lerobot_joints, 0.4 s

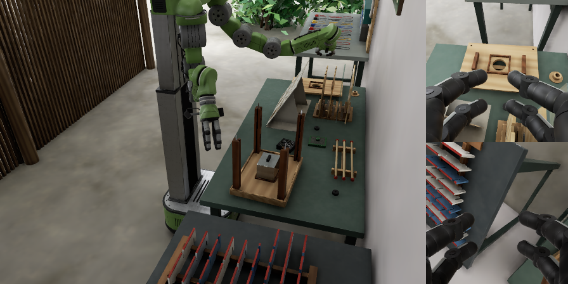R joints 62 -13 74 69 141 117 -39, 330 -665 353, 27 -51 -82, -39 72 -57, 46, tips 18 -31 147, 18 31 147, -18 31 147, -18 -31 147. L joints 7 45 13 55 76 135 -71, 622 457 351, -13 76 -64, 99 12 -6, 20, tips 18 18 147, 18 -18 147, -18 -18 146, -18 18 147. Torso joints 739. Base. Camera 726 -1720 1085, -30 79 -54, 94 33 -4
{"right_j1.pos": 62.1, "right_j2.pos": -12.7, "right_j3.pos": 74.0, "right_j4.pos": 68.7, "right_j5.pos": 140.9, "right_j6.pos": 116.8, "right_j7.pos": -39.3, "right_grip.pos": 37, "right_thumb_x.pos": 18.1, "right_thumb_y.pos": -31.2, "right_thumb_z.pos": 146.6, "right_index_x.pos": 18.4, "right_index_y.pos": 31.1, "right_index_z.pos": 146.7, "right_middle_x.pos": -18.4, "right_middle_y.pos": 30.8, "right_middle_z.pos": 146.8, "right_ring_x.pos": -18.4, "right_ring_y.pos": -30.8, "right_ring_z.pos": 146.8, "left_j1.pos": 7.0, "left_j2.pos": 45.3, "left_j3.pos": 12.6, "left_j4.pos": 55.0, "left_j5.pos": 76.3, "left_j6.pos": 135.2, "left_j7.pos": -71.5, "left_grip.pos": 16, "left_thumb_x.pos": 17.9, "left_thumb_y.pos": 18.3, "left_thumb_z.pos": 146.7, "left_index_x.pos": 18.4, "left_index_y.pos": -18.2, "left_index_z.pos": 146.5, "left_middle_x.pos": -18.4, "left_middle_y.pos": -18.1, "left_middle_z.pos": 146.3, "left_ring_x.pos": -18.4, "left_ring_y.pos": 18.0, "left_ring_z.pos": 146.6, "t1.pos": 738.8, "forward.pos": 0.0, "left.pos": 0.0, "turn_left.pos": 0.0}

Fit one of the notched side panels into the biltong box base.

{"right_j1.pos": 62.1, "right_j2.pos": -12.7, "right_j3.pos": 74.0, "right_j4.pos": 68.7, "right_j5.pos": 140.9, "right_j6.pos": 116.8, "right_j7.pos": -39.3, "right_grip.pos": 37, "right_thumb_x.pos": 18.1, "right_thumb_y.pos": -31.4, "right_thumb_z.pos": 146.7, "right_index_x.pos": 18.4, "right_index_y.pos": 31.0, "right_index_z.pos": 147.1, "right_middle_x.pos": -18.4, "right_middle_y.pos": 31.1, "right_middle_z.pos": 146.8, "right_ring_x.pos": -18.4, "right_ring_y.pos": -31.1, "right_ring_z.pos": 147.0, "left_j1.pos": 8.4, "left_j2.pos": 45.8, "left_j3.pos": 13.7, "left_j4.pos": 55.6, "left_j5.pos": 90.5, "left_j6.pos": 141.7, "left_j7.pos": -75.8, "left_grip.pos": 16, "left_thumb_x.pos": 17.9, "left_thumb_y.pos": 18.5, "left_thumb_z.pos": 146.8, "left_index_x.pos": 18.4, "left_index_y.pos": -17.7, "left_index_z.pos": 146.6, "left_middle_x.pos": -18.4, "left_middle_y.pos": -17.8, "left_middle_z.pos": 146.0, "left_ring_x.pos": -18.4, "left_ring_y.pos": 18.4, "left_ring_z.pos": 146.7, "t1.pos": 738.8, "forward.pos": 0.0, "left.pos": 0.1, "turn_left.pos": 0.0}
